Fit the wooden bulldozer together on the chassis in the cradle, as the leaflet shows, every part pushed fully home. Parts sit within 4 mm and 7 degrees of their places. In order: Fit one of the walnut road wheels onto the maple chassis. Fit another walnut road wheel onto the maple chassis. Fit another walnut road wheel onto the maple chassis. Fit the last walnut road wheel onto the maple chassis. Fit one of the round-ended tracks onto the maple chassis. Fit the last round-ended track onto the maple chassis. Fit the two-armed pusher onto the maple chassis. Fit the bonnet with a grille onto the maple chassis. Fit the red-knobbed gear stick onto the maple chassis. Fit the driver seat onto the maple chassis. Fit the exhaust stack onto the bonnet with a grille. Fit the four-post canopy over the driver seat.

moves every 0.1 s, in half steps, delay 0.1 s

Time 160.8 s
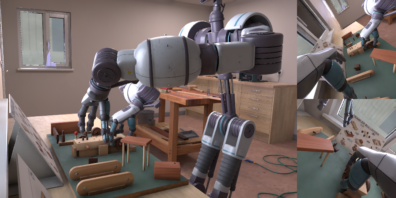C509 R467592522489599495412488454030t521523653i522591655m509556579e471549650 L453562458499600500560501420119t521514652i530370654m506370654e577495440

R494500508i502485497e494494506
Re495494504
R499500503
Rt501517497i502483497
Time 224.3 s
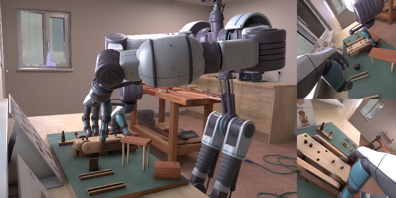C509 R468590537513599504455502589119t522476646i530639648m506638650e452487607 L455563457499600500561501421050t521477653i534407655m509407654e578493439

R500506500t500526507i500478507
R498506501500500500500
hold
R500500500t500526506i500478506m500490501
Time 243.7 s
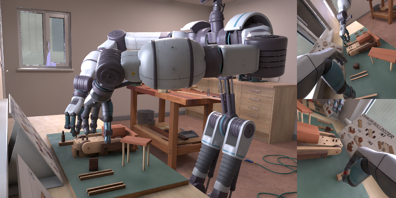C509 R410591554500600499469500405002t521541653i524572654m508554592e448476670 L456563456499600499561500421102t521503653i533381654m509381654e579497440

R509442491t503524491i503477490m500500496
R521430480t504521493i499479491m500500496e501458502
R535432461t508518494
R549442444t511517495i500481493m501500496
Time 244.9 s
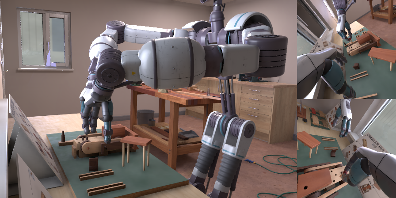C509 R436570524500600500469500405002t525542653i524573655m509556579e446465652 L456563456499600500561500421102t521503653i533381654m509381654e579497440

R501516496t499508498i501491497
Rt500506499i501494499
Rt500506499
R502500499t500505499
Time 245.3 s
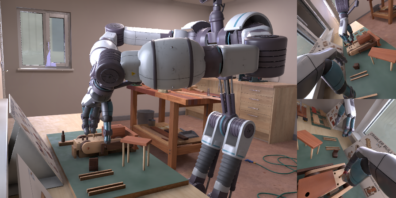C509 R438574522500600500469500405002t523542653i524572655m509556579e446468649 L456563456499600499561500421102t521503653i533381654m509381654e579497440

R502502499t500504499i501495498
Rt499502499i500497499m500500502
Ri500498499m500499503
Rm500499504
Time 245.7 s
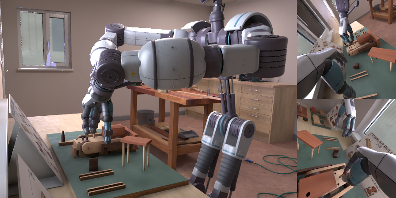C509 R438574522500600500469500405003t523541653i524572655m509556579e446468649 L456563456499600500561500421102t521503653i533381654m509381654e579497440

Rm500499504
R500500500498500501500i500497499
R499502503t501504499i501495499m500500501
R499502503497500499500t501505499i501494498m500501498
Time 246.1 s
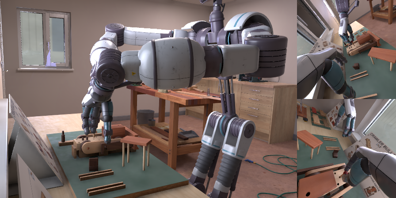C509 R438574522500600499469499405002t522541653i524573655m509554584e446469650 L456563456499600499561500421102t521503653i533381654m509381654e579497440

R499500503496500499500t501506499m500501497
R501500502i501494498m500500497
R501502502496500501500t500507498m500501497
R500504500
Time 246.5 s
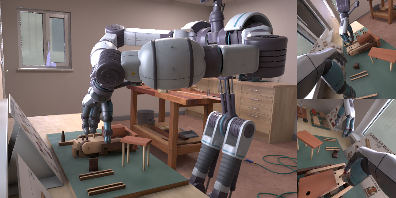C509 R438575522500600497469497405002t523541653i524572654m509555581e446470652 L456563456499600499561500421102t521503653i533381654m509381654e579497440

R501508502497500499500m500501498
R500510500
R498510501i501493498
R500508500t501507498i501492498
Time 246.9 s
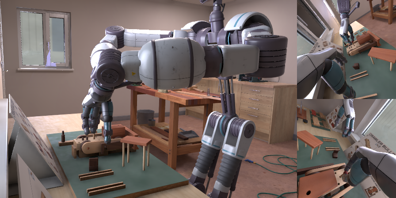C509 R438576522501600495469495405002t522542653i524572655m509556579e446472653 L456563456499600499561500421102t521503653i533381654m509381654e579497440

R500508500t501508498
R500510500
R500510500t500507498
R500510500t500506499i501493498
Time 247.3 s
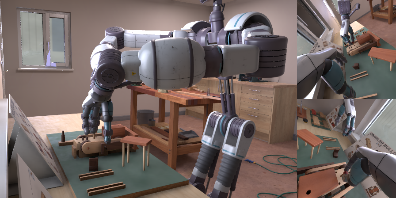C509 R438578522501600495469495405002t522542653i524572655m509556579e445474652 L456563456499600499561500421102t521503653i533381654m509381654e579497440

R500510500t500505499i501494498
Ri501495498
Rt500504499i500496499m500499501
Rt500503499i500497499m500499503
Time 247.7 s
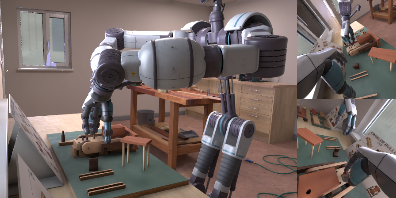C509 R438579522501600495469495405003t522541653i524572654m509556579e445475652 L456563456499600499561500421102t521503653i533381654m509381654e579497440

R500502500t501505499i501496499
Rt501504499i501496499m500500501 L498500501500498500500t500498500i500502500m500502500
Rt500501500i500499500m500500499 L496504508500484500500t500494500i500506500m500505500
R500500500t500499500i500501500m500500498 L494508515500470500500t500491500i500509500m500509500
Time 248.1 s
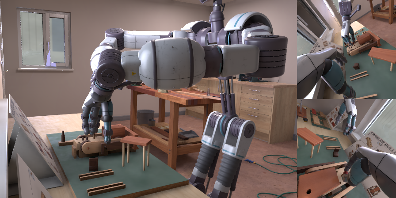C509 R438579522501600495469495405003t522541653i524573655m509555581e445475652 L455563457499600499565500424098t521501653i533383654m509383654e580497440

L494514519500454500500t500490500i500511500m500511500
Rt500499500i500501500 L492514520501444502500t500489500i500511500m500511500
Rt500499500i500501500 L494514519501442502500t500489500i500511500m500511500
R500496500t500497500i499503500 L495514516501442502500t500489500i500511500m500511500e524478490
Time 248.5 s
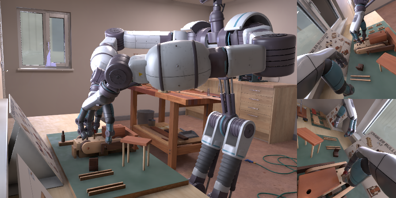C509 R438579522501600495469495405005t522540653i524574655m509555580e445475652 L454566461500600500588500453072t521488653i533396654m509396654e586496438

R498478501t500495500i499506500m500500502e500478500 L494514515499442503500t500490500i500511500m500511500e516488492
R495454504t500496500i499506500m500497505 L494514515499442503500t500491500i500511500m500511500e512502498
R482436521500494500500t500498500m499499508 L496514514501442502500t500491500i500511500m500511500e504510501
R465434541502486499500m499500505 L496512514498442501500t500491500i500511500m500512500
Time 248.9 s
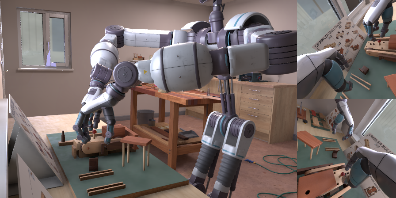C509 R437573523500600495470495405011t521535653i523579655m509553583e446470653 L453569464500600500599500490050t521478653i533408654m509408654e588494437

R454446558502482499500m500500504 L494514515498444501500t500491500i500505500m500505500
R445458563502478499500m500500503e508492563 L492510513498446501500t500491500i500505500m500505500
R442472566504474499500m500500503e506554580 L494512513498446501500t501495499i500503499m500503499
R436478574504472499500m500500503e508586586 L494514515498444501500t500501500i501500500m500501500
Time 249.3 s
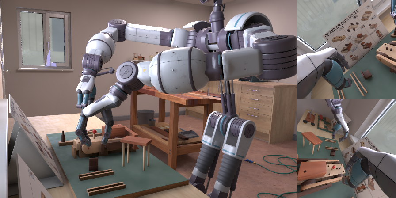C509 R427562535500600496484496401011t521535653i523581655m509553589e447461663 L452572466499600500595501531031t521468653i533417655m509416654e586498438

R430482580502468499500m500500503e511574572 L494516513497440499500t500499500i500501500m500501500
R429482583502466499500e513548551 L492512513497438499500t500493499i500502500m500503499
R430486580502468499500m500501502e509534535 L494510515497438499500t502477494i499510498m499510497
R430496580504470499500e506532523 L496518514497440499500t500499500i500501500m500500501
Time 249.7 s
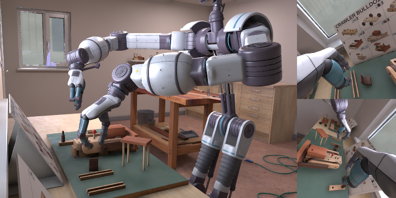C509 R411557554500600498510498401011t521535653i523581655m509553592e450477680 L450574470499600500569501573019t522460652i533421654m509421653e575504443

R432506580504472499500e504530513 L494518515497440499500i500498501
R432516575502474499500e504524505 L492514513497438499500m501495502
R445528563502480499500 L492512515499438496500m500498500
R467542540 L496522518499438496500
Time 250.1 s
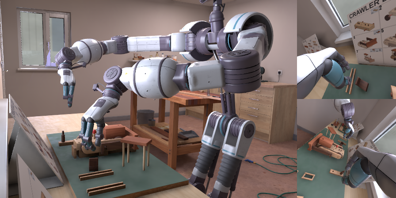C509 R399559569500600498527498404012t521535653i523581655m509554593e451481682 L449577472498600500535501594025t521464653i533419655m509419655e566509448

R485534518 L493518517497440499500e434530547
R495516504 L492518515497442499500e436526549
R500504500501498502500 L494520515499446496500e444526546
L496520514499460496500
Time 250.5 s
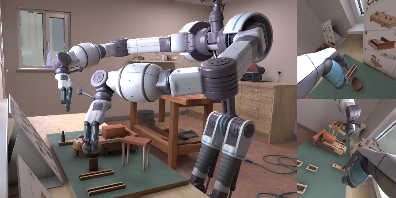C509 R395564572501600499529499404012t521535653i523581655m509554593e451485682 L448581476498600500492500600026t521465653i533419655m509419654e553516458

R500500500 L497514509499474498500
L499504504499488498500
hold
hold
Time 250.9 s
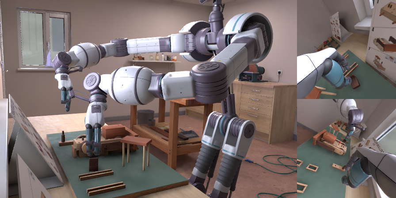C509 R396565573500600499530499405012t521535653i523581655m509554593e451485682 L447584477500600499476500597026t521465653i533419655m509419654e547519463

L500502500
hold
hold
L499516498
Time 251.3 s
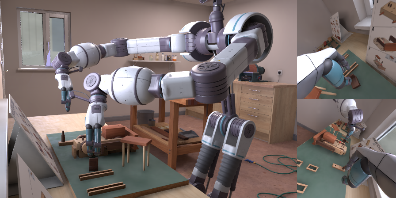C509 R396565573500600499530499405012t521535653i523581655m509554593e451485682 L447584477500600499476501597026t521465653i533419655m509419654e547519463

L501532497
L501538497498498501500
L497530499
L498524501
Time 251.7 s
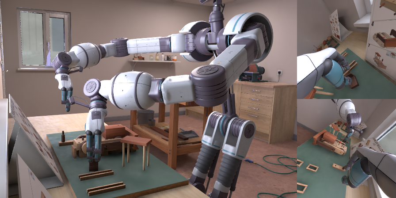C509 R396565572500600499530499405012t521535653i523581655m509554593e451485682 L447590477500600499475501597026t521465653i533419655m509419654e547522465

L500520500
hold
L500502500
hold
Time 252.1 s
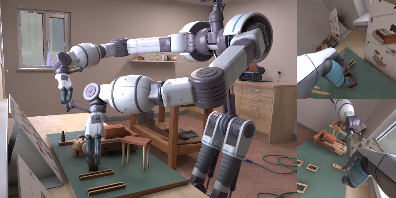C509 R396565573500600499530499405012t521535653i523581655m509554593e451485682 L447593477500600498475501597026t521465653i533419655m509419654e547524466

hold
Lt500498500i500502500m500501500
L500502500t500495500i500506500m500505500
hold
Lt500496500i500506500m500505500
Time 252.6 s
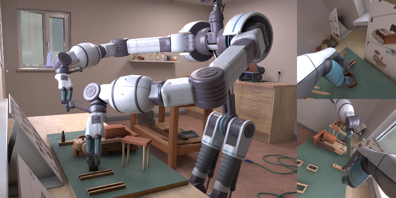C509 R396565573500600499530499405012t521535653i523581655m509554593e451485682 L447594477500600498475501597020t522462653i533422655m509421654e547524466

Lt500496500i500506500m500505500
Li500506500m500505500
Lt500496500m500505500
Lt500496500m500504500
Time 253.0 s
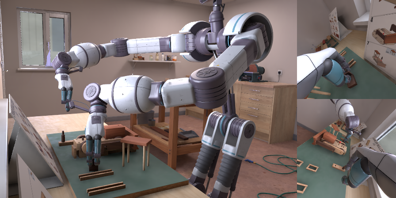C509 R396565573500600499530499405012t521535653i523581655m509554593e451485682 L447594477500600498475501597009t522458653i533429655m509427654e547524466

Lt500499500m501500500
L500496500t500493498i499506498m500504498
L499472503t501483494i498511496m499508496e499482492
L497444505500504500500t502478491i498513495m499511495e499470485
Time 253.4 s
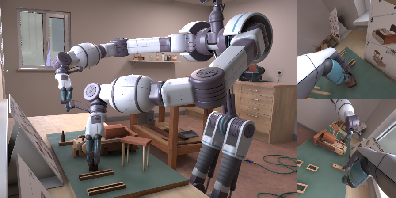C509 R396565572500600499530499405012t521535653i523581655m509554593e451485682 L447592477499600498475501597003t521455653i533432654m509430654e547523465

L494422513500518500500t503480493i498510496m499509496e504460480
L491416522502534499500i498510496e506454475
L482424534502548499500t502482494e506454475
L477444544500556500500t502483494e506460479
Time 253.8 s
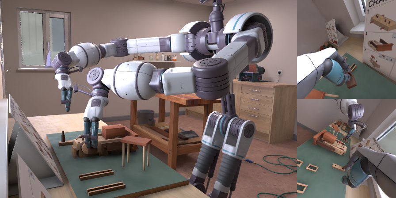C509 R396564572500600499530499405012t521535653i523581655m509554593e451485682 L444574482499600499498501600002t521454652i533433654m509431654e548513460

L473466551499560498500t502485495i498509497m499507497e504470486
L470478554500560500500t502486495i499508497e503476491
L468490557502560499500m500506497e504482492
L470500556502560499500t502487496i499508497e504488492
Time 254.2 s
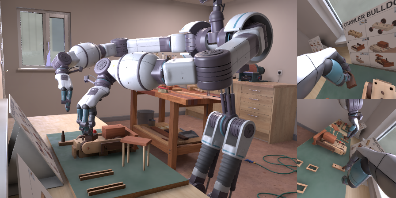C509 R396565573500600499530499405012t521535653i523581655m509554593e451485681 L438569493500600498542502591002t521454652i534433654m509431654e548508458

L469504559503562501500t502488496e503492495
L466506562503560501500i498507498m499506498e501494497
L465508565503558501500t501488496m499505498e494496502
L465512565503554501500t501489497i498506498e489500506
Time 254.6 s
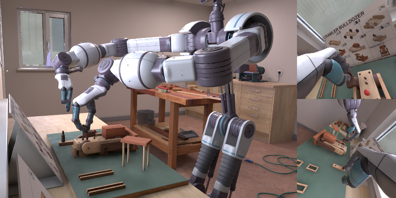C509 R396564572500600499530499405012t521535653i523581655m509554593e451485682 L432570505500600498573501568002t522454652i534433655m509431654e547506458

L472512554503540501500t501490497e490504508
L478508537503526501500t501491497m500504498e492502509
L489506518501512502500t501492497i499505498m500503498
L497504505501504502500t501493498m500503499
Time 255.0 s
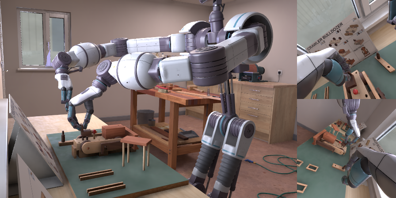C509 R395564573500600499530499405012t521535653i523581655m509554593e451485682 L427572515500600498589501546003t521455653i533433655m509431654e544506460

Lt501492498
L499500498503500501500t502488497i499506498m499505498
L498500501t502487496
Li499507498
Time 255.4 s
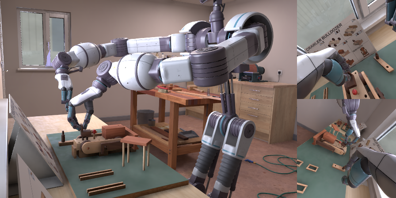C509 R396565572500600499530499405012t521535653i523581655m509554593e451485681 L427572515499600499589501545002t521454653i533433655m509431654e545506460

Lt501490497i499507498
Lt501491498i499506498m500504498
Lt501493498i499505498m500503499
L500500500500498500500t501494498i499504498
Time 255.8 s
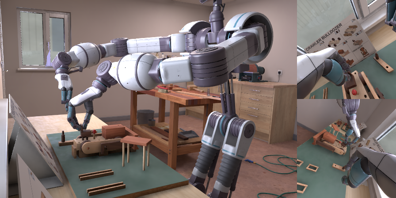C509 R396565573500600499530499405012t521535653i523581655m509554593e451485681 L426572515499600499589501545003t521455653i534433655m509431654e544506460

L500502500498496501500t501496499i499503499m500502499
Lt501497499i499502499m500502499
L500502500499498503500t501496499
L500500500499496503500t501495499i500503499
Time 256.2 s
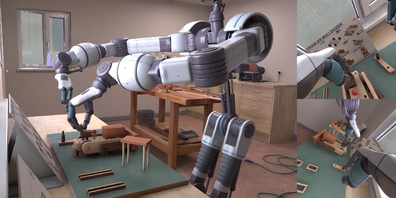C509 R396565573500600499530499405012t521535653i523581655m509554593e451485681 L426572515499600498588502547004t521456653i533433655m509431654e544507460

Lt501494498
L500500500501498502500t501492498i499504499m500503499
L500502500501496502500t501493498
L500502500499496503500
